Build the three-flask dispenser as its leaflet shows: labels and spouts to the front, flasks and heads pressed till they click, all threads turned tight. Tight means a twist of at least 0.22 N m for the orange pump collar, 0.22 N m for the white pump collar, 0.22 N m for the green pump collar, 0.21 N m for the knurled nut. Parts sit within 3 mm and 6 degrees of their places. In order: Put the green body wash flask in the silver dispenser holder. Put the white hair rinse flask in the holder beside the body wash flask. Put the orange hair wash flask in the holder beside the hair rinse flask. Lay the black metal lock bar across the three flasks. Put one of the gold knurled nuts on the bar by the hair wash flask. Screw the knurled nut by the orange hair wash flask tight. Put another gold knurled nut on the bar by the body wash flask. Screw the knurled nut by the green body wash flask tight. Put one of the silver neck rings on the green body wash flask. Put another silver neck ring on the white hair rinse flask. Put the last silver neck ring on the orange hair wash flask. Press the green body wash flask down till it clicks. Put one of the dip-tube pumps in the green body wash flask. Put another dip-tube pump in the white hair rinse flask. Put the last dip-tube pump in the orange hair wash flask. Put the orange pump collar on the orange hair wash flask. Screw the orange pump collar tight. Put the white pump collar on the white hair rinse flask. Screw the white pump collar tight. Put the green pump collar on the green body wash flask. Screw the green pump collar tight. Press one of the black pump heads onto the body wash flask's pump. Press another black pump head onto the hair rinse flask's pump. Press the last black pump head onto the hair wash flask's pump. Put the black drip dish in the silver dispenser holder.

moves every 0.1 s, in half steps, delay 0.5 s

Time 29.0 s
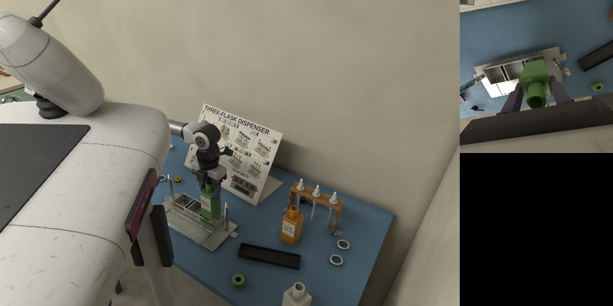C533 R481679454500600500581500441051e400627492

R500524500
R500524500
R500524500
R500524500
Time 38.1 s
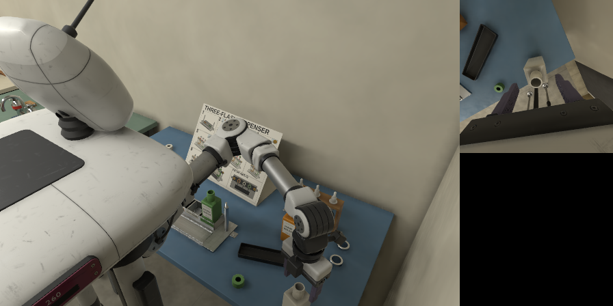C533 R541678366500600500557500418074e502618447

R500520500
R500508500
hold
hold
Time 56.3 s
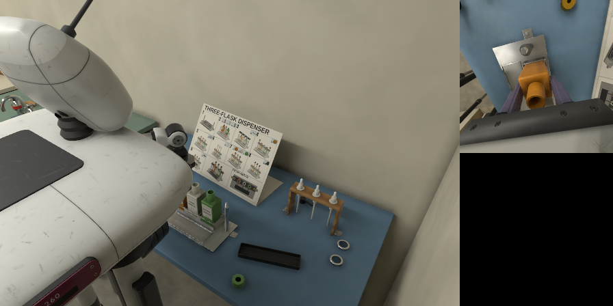C533 R453690475500600501559499581052e372632435

hold
R498500501
hold
hold
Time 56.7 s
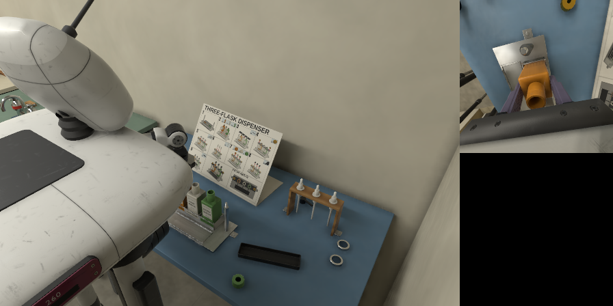C533 R453690475500600501559499581052e372632435

hold
R500474500
R496444502
R482420508
R464418518
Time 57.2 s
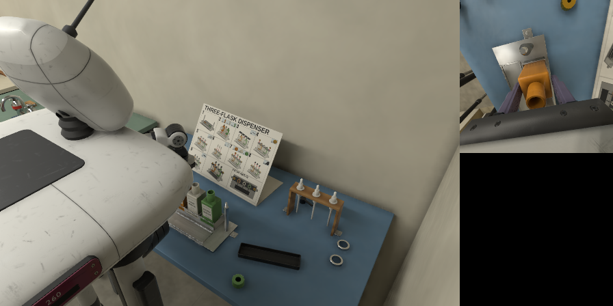C533 R453691475500600501559499581059e372632435

R436448533
R410486545498500501508
R399520550
R399536550
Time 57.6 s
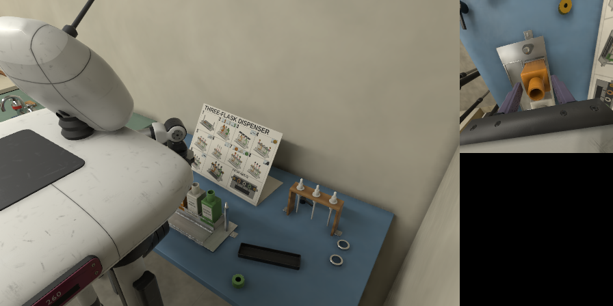C533 R452683475500600501559499581059e372629434

R401544549500500500500
R401544549
R401544549
R402546551
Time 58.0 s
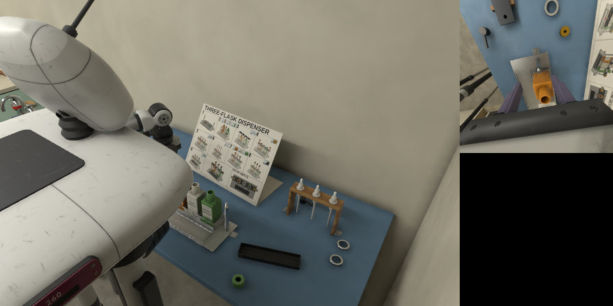C533 R438675482500600501559499581059e369626428

R402546551
R402544551
R401544549
R402546551
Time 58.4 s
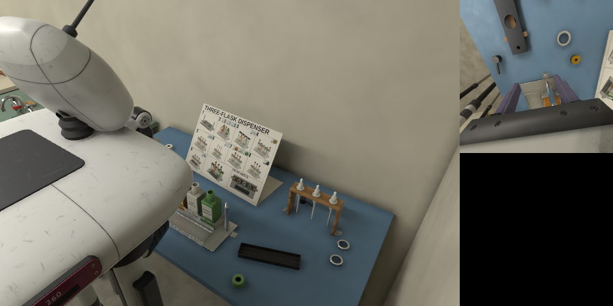C533 R418683492501600500559500581067e364632421

R402548551
R408548548
R429546536
R454542525501500502500
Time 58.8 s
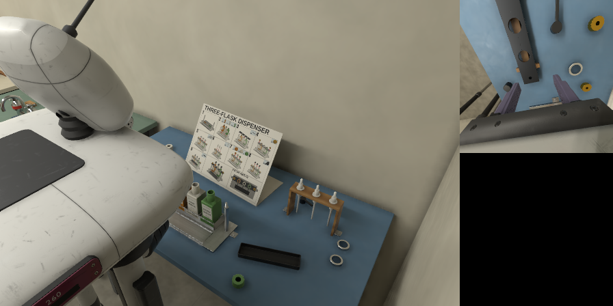C533 R397692502501600500559500581067e362638419

R480528513
hold
hold
R500498500500500500500
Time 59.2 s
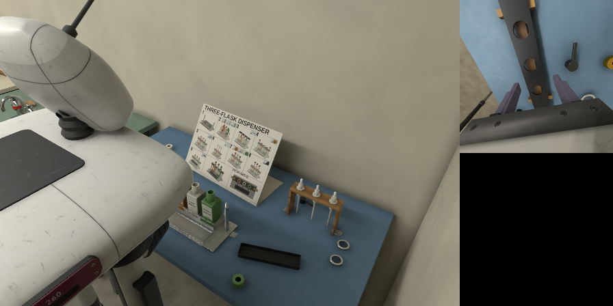C533 R378702511501600500559500581067e363642422

hold
R500500500
R500502500
R497510499
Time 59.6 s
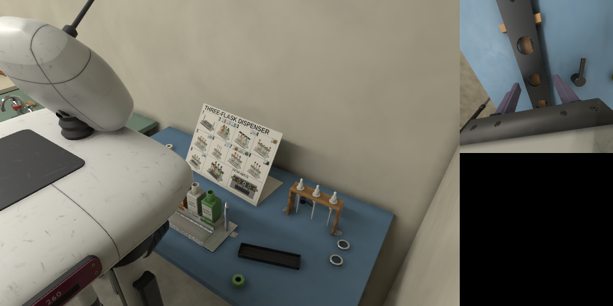C533 R373707513500600500559500581067e365645424

R497518497
R497520497
R497520499
hold
R500506500
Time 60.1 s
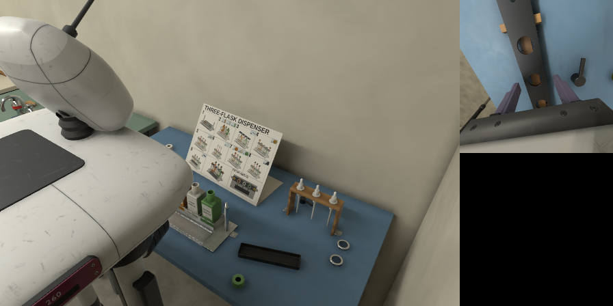C533 R373706513500600500559500581067e365645424

hold
hold
R500500500500500500460
R500500500500500500460
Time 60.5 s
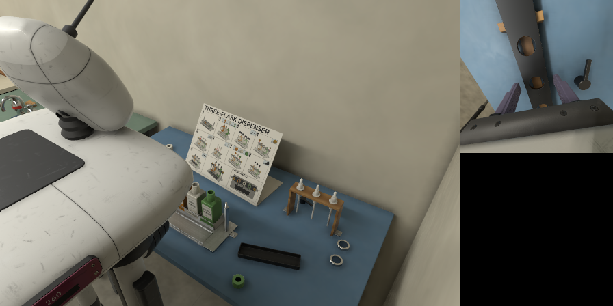C533 R373710513500600500559500581067e364647424

R500500500500500500460
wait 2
R500500500500500500460
R500500500500500500490
R500500500500500500490
R500500500500500500490
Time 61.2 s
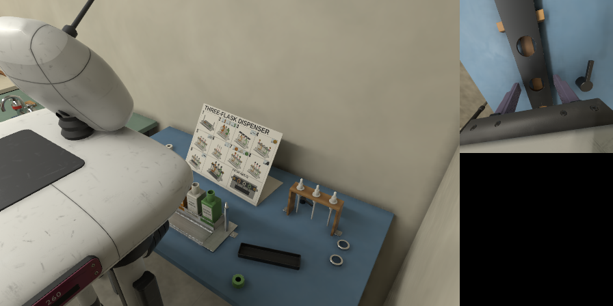C533 R373711513500600500559500581063e364647424

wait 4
R500474500
R504446498
R511412495e497462493
R521398488e498454495
R536394482e497450488
R551402473e498452490
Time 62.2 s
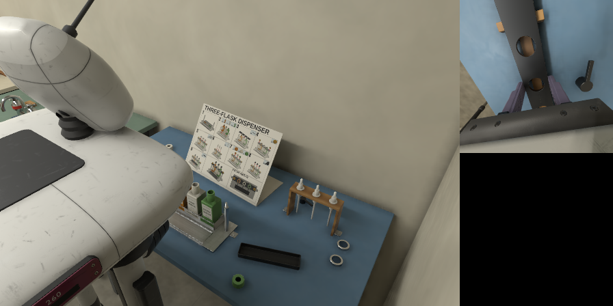C533 R373711513500600500559500581048e364647424

R568416465
R580430458
R589446454
R594458451
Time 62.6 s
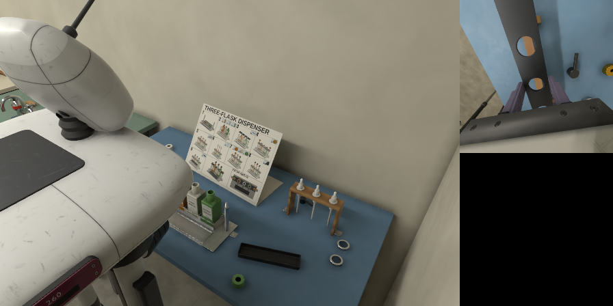C533 R375696512500600500559500581048e364640422

R600470449
R601478446
R603486445
R603492447
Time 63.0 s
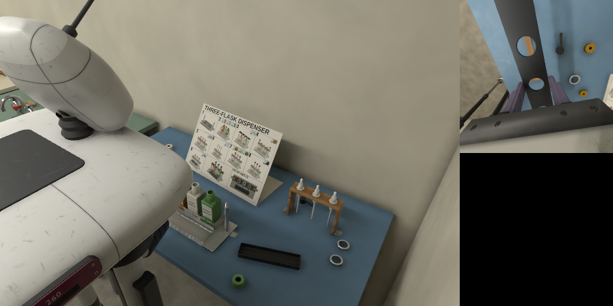C533 R388678505500600500559500581048e363631420

R603496447
R603498447
R603498447
R605498446
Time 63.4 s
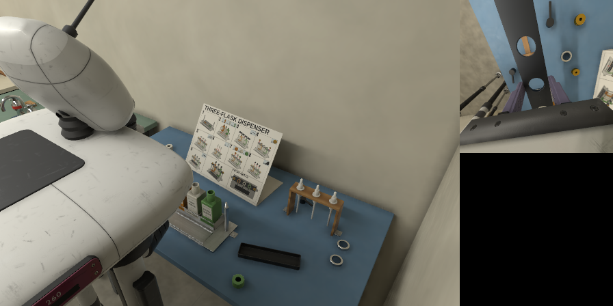C533 R408671495499600500559500581048e363627418

R603498447
R603498445
R602500448500500500500
R598504449
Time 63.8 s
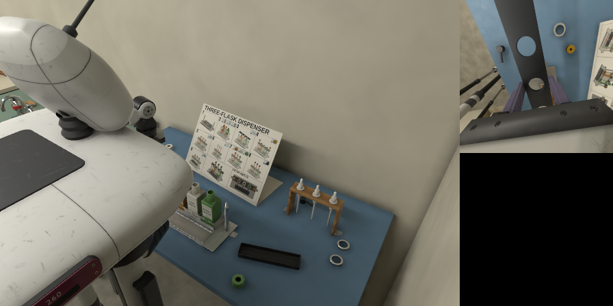C533 R428670485500600500559500581048e366624422

R579512460
R553520472
R525516487
R509506496
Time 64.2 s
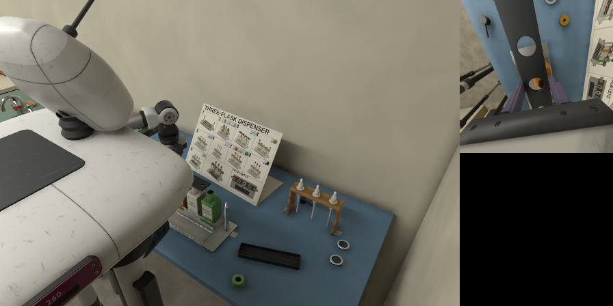C533 R447670475500600500559500581048e372620430

hold
R500498500
hold
R500504500501500497500
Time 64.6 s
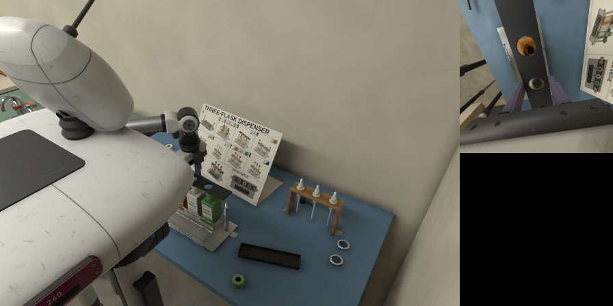C533 R466672466499600500559501581048e380617440

R501508497
R501510497501500497500
R501510497
R500512500
R500512500
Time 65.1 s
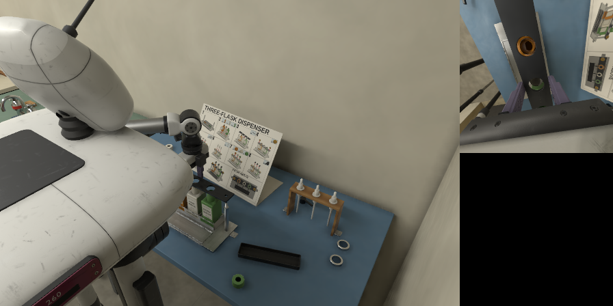C533 R467673465500600500559500581048e381617441

R500512500
R500510500
R500510500
R500510500
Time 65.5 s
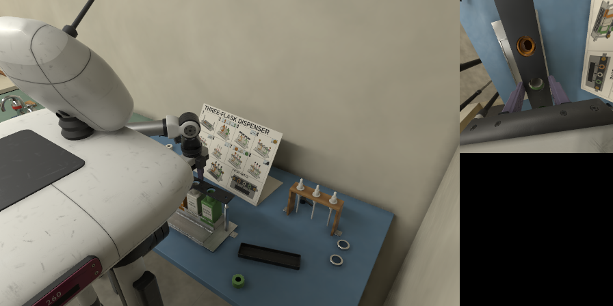C533 R467676465501600500559499581048e380619440

R500510500
R500510500
R499512498
R499512498
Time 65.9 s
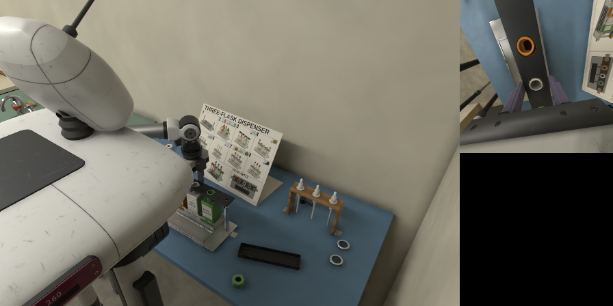C533 R467678465502600500559499581048e380620441

R500510500
R500510500
R500510500
R500512500500500500511
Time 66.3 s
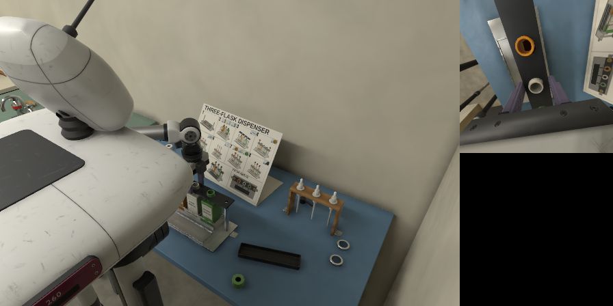C533 R467681465501600500559499581048e380621441

R500508500
hold
hold
hold
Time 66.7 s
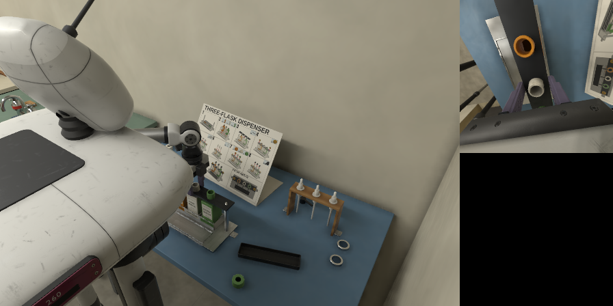C533 R467683465501600500559499581048e380622441

hold
R500476500
R497452503500494500500
R484432523500474500500
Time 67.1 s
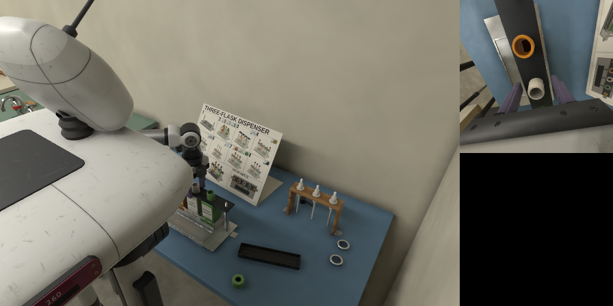C533 R467685465501600500559499581059e380623442

R470430544500452500500
R453450567500438500500
R442478581500434500500
R436504588500434500500
R436516588501436502490
